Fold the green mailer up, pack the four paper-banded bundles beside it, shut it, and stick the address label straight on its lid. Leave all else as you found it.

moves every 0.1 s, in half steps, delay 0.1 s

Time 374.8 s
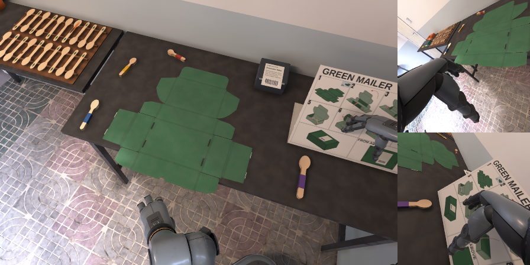C561 R627683342500600500450500587096t517487622i529606624m506607625r482607621e662684252 L476688283500600499550499414096t517513622i529394623m506393625r482393621e499709210

hold
R500496500 L500496500
R500488500e500488500 L500488500e500488500
R500474500e500474500 L500476500e501474498
R500464500e500462500 L500464500e501462498
R500454500e501458503 L500454500e498458503
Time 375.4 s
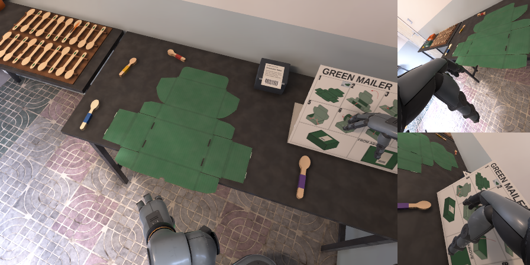C561 R627679343500600500450500587096t517487622i529606624m506607625r482607621e662682253 L476684283500600499550499414096t517513622i529394623m506393625r482393621e499706210

R500448500e501456505 L500448500e497456510
R500450500e501458505 L500450500e498458508
R500456500e502458501 L500456500e499458502
R500460500e501458498 L500460500e501458498
R501460498e499458497 L499460497e501458498
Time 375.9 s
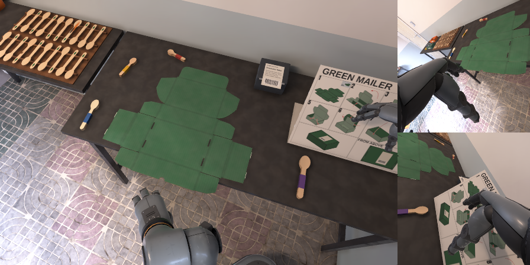C561 R627666343500600500450500587096t517487622i529606624m506607625r482607621e663670254 L476671284500600499550499414096t517513622i529394623m506393625r482393621e498694212

R501460498e500460500 L501460498e501460498
R498462499e500460500 L500462500e501460498
R498462499e500460500 L500462500e499460497
R500460500e500460500 L500462500e499460497
R500458500e500460500 L500458500e500460500
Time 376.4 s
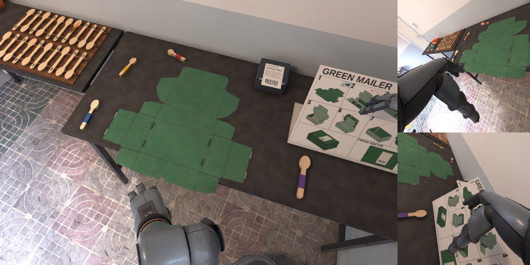C561 R627655342500600500450500587096t517487622i529606624m506607625r482607621e663659253 L476660283500600499550499414096t517513622i529394623m506393625r482393621e498683211

R500458500e500460500 L500458500e500458500
R500460500e500458500 L500460500e501458498
R500460500e500458500 L498460499e501458498
R500462500e499460497 L498462499e502460497
R500472500e498464492 L500472500e504464489
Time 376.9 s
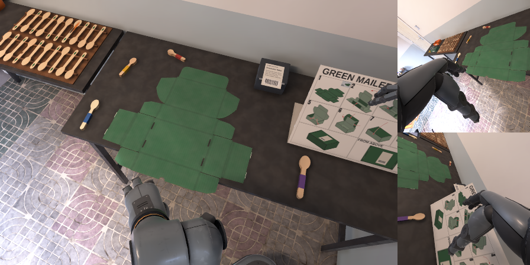C561 R627643343500600500450500587096t517487622i529606624m506607625r482607621e663645253 L476648283500600499550499414096t517513622i529394623m506393625r482393621e498669211

R500486500e499478495 L500486500e503478490
hold
hold
hold
hold
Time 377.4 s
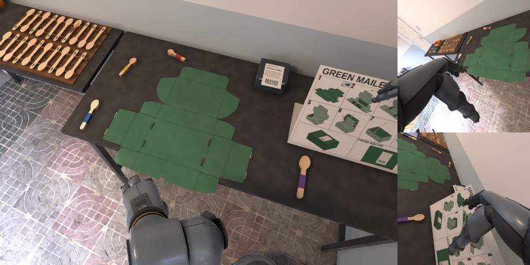C561 R627641343500600500450500587096t517487622i529606623m506607625r482607621e662642252 L476646283500600499550499414096t517513622i529394623m506393625r482393621e499667210

hold
B500500502
B500500509
B500500520
B500500531
R496498500 B500500540
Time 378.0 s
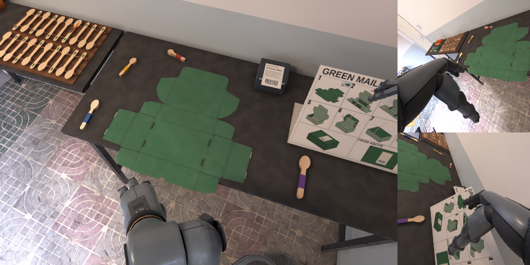C561 R624641344500600500448500585096t517487622i529606624m506607625r482607621e661642255 L474646281500600499553499415096t517513622i529394623m506393625r482393621e499667208

B500500548
L499500497 B500500556
L499500497 B500500562
R498500499 B500500568
B500500573
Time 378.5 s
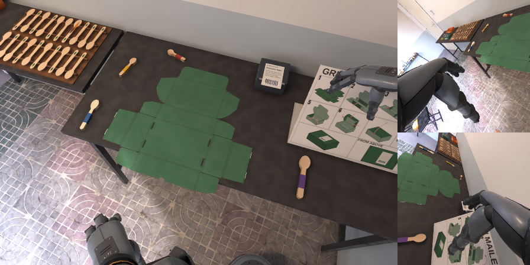C561 R596641352500600500433500574096t517487622i529606623m506607625r482607621e650642272 L461646262501600499568499426096t517513622i529394623m506393625r482393621e500667195

B500500577
B500500580
B500500581
B500500581
R497502501 L497502498 B499500585
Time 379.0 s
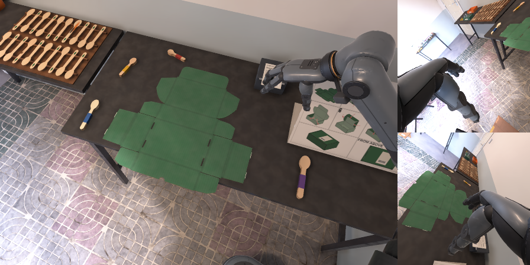C561 R554641355500600500415500553096t517487622i529606623m506607625r482607621e628642293 L450646231501600499585499448096t517513622i529394623m506393625r482393621e505667177

R481502489501498498500 L484512488501498498500 B499500585
B500500576
B501500569
B501500562
R512494491 B500500553
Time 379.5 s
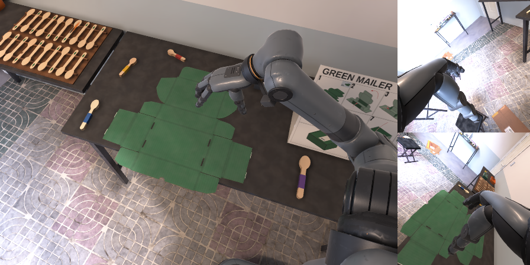C561 R510642346501600499403501525096t517487622i529606623m506607625r482607621e601642307 L446646197501600499597499476096t517513622i529394623m506393625r482393621e519668159

B500500544
B500500535
L483508509 B500500527
B500500518
R502498492 L497504494
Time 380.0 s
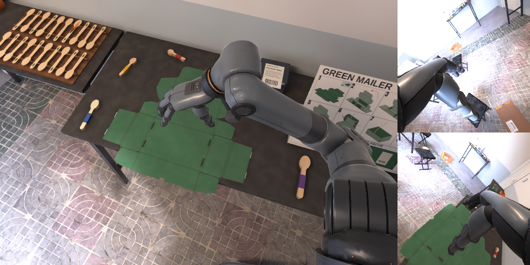C561 R490641336500600500400500510096t517487622i529606623m506607625r482607621e584642312 L451645178501600500600499491096t517513622i529394623m506393625r482393621e526667152

R510494490 B504500501
L505502491 B511500498
B519500499
L483510502499502497500 B527500500
B535500501
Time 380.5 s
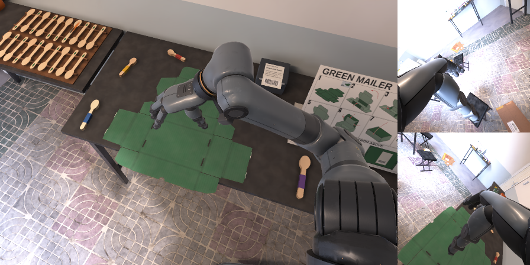C561 R485640334499600500400499508096t517487622i529606623m506607625r482607621e576642312 L447645176500600500600500492096t517513622i529394623m506393625r482393621e519667152

B543500500
B549500500
L494506499 B555500500
B560500500
B564500500
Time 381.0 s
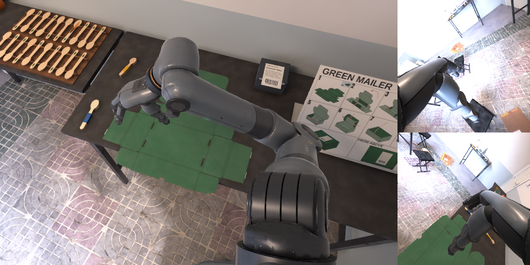C561 R460641338500600499400500508096t517487622i529606623m506607625r482607621e555642314 L423645180501600499600499492096t517513622i529394623m506393625r482393621e499667154

B567500501
B571500497
B571500498
B570500500
B569500501
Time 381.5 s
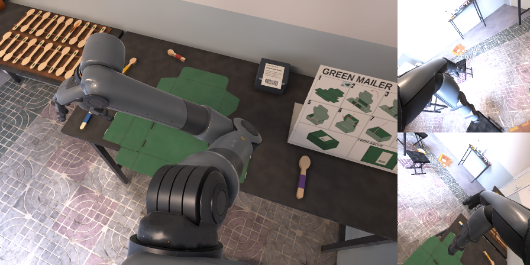C561 R420641341500600500400500508096t517487622i529606623m506607625r482607621e511642318 L382645183501600499600499492096t517513622i529394623m506393625r482393621e454667157

B567500501
B564500501
B560500500
B556500501
B550500500
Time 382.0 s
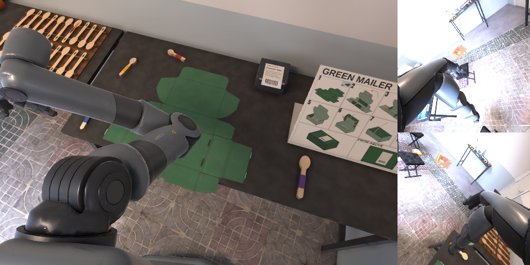C561 R388641343500600500400500508096t517487622i529606623m506607625r482607621e482642320 L350645185501600499600499492096t517513622i529394623m506393625r482393621e426667160

B544500500
B537500500
B529500500
B521500500
B513500500
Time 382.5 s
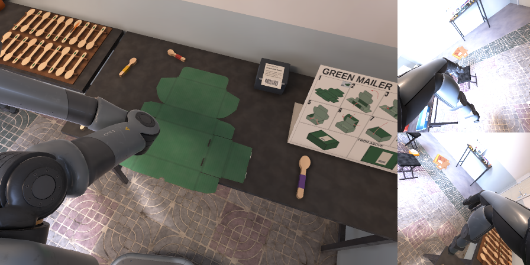C561 R364641344501600500400501508096t517487622i529606623m506607625r482607621e460642322 L326646186501600499600499492096t517513622i529394623m506393625r482393621e404667162

B505500500
B500500496
R515500506499502502500 B499500490
B499500483
B500500477
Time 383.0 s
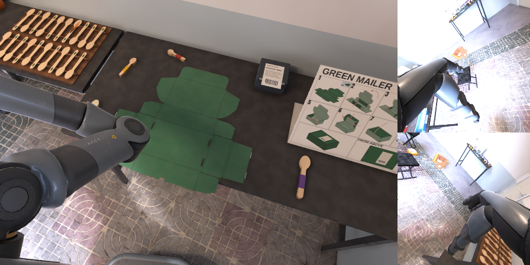C561 R363640344501600501401501511096t517487622i529606623m506607625r482607621e461643320 L322646187501600500600499490096t517513622i529394623m506393625r482393621e399667163

B500500472
R514504508 L511498509 B500500467
B500500461
B500500455
L504502500 B500500450
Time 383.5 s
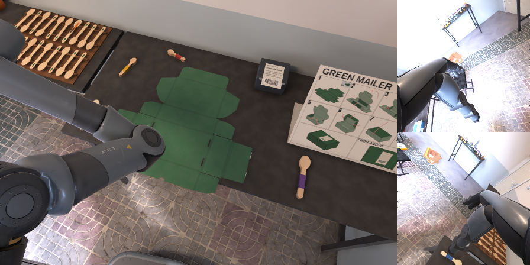C561 R380641354501600500403501523096t517487622i529606623m506607625r482607621e475644314 L321646203501600500598499478096t517513622i529394623m506393625r482393621e393667170

R502500497 B500500446
B500500442
L497504494 B500500437
B500500433
R494498490 B500500429
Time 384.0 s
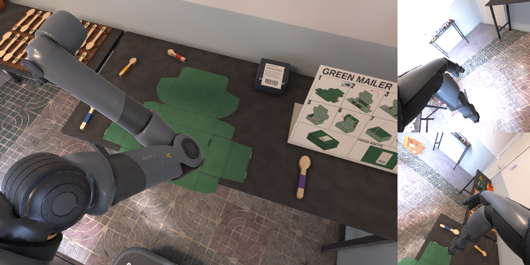C561 R409641364500600499409500541096t517487622i529606623m506607625r482607621e492643307 L321645227501600499591499459096t517513622i529394623m506393625r482393621e385667178

B500500426
B500500423
B499500421
B499500420
B498500420
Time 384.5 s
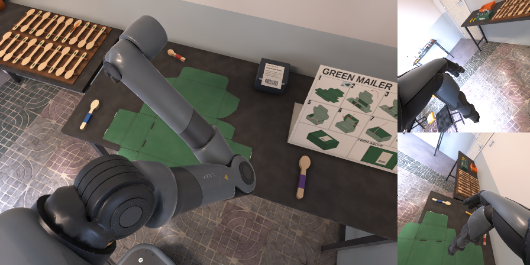C561 R454641367499600499424500566096t517487622i529606623m506607625r482607621e515642292 L330645261500600499576499435096t517513622i529394623m506393625r482393621e375667196

B499500417
B500500413
L508502502 B501500408
R533508496 B500500407
B500500413
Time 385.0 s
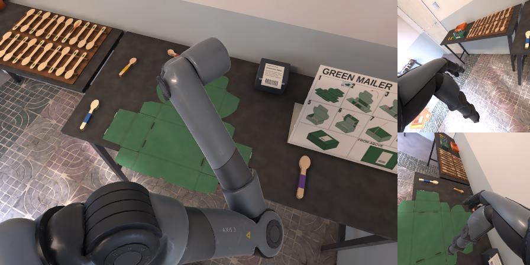C561 R490640355503600499448502585096t517487622i529606623m506607625r482607621e534643262 L340648293503600499553497415096t517513622i529394623m506393625r482393621e373667216

B500500414
B500500415
B501500419
B501500423
B501500425
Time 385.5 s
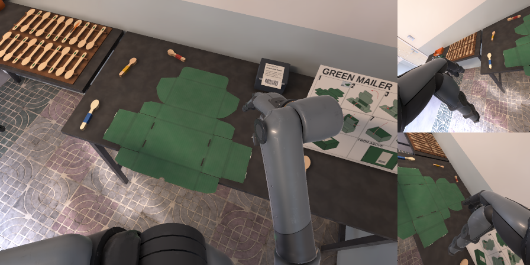C561 R539642330500600499478501598096t517487622i529606623m506607625r482607621e542644228 L377645318500600499523499403096t517513622i529394623m506393625r482393621e376667237

R511504497 B500500427
B500499429
L507502500 B500499434
B500499439
B500499445
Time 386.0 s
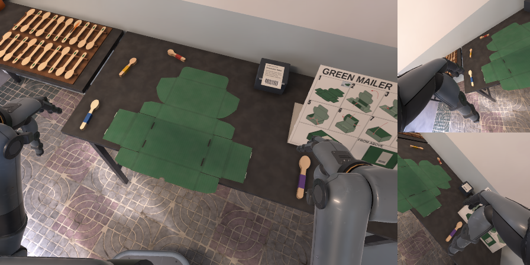C561 R565641299500600499505501600096t517487622i529606623m506607625r482607621e542644200 L406646332499600499496499400096t517513622i529394623m506393625r482393621e384667254

B499499449
R502504497 B499499453
B500499458
B500499461
B498499463
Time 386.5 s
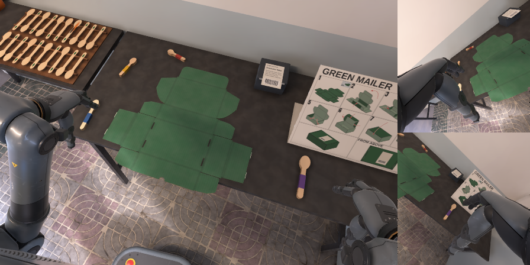C561 R577641276500600500523500597096t517487622i529606623m506607625r482607621e537644183 L426645335500600499478499402096t517513622i529394623m506393625r482393621e391667263

B497499467
R497500494 B497499473
L500500493 B498499480
B500499487
R499502502 L498504499
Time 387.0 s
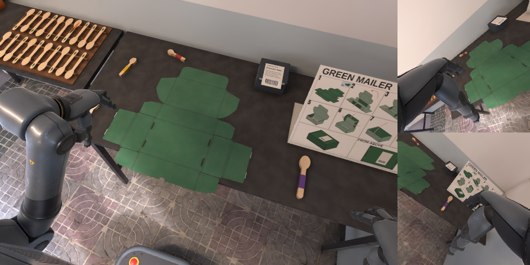C561 R581641263500600499531500595096t517487622i529606623m506607625r482607621e534644174 L436645335500600499470499405096t517513622i529394623m506393625r482393621e395667266

hold
hold
hold
hold
hold
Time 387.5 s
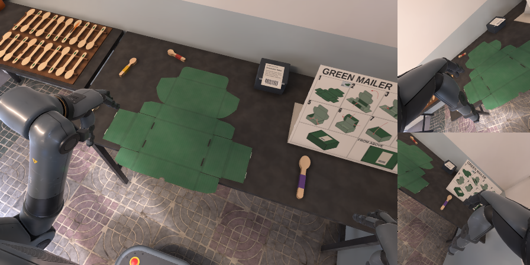C561 R581641262500600499532501595096t517487622i529606623m506607625r482607621e534644173 L437646336500600499469499405096t517513622i529394623m506393625r482393621e396667267

hold
hold
hold
R499500495500500500500 L499500495500500500500 B500500500
Lt500501499i500498499
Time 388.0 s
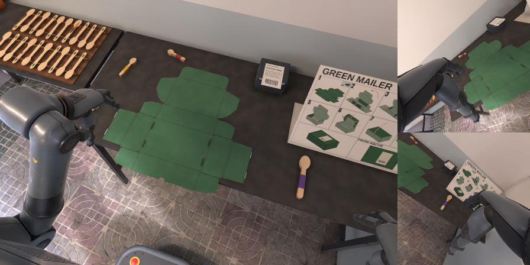C561 R581641262500600499532501595096t517487622i529606623m506607625r482607621e534644173 L437646336500600499469499405096t517513622i529394623m506393625r482393621e396667267

R500502496 Lt500508497i501491496m500495498r500498499
Lt500515492i502484491m500490494r499492495
Lt500519488i502479485m500482487r498483489
Lt500516488i502483487m500482486r498482487
Lr499488491
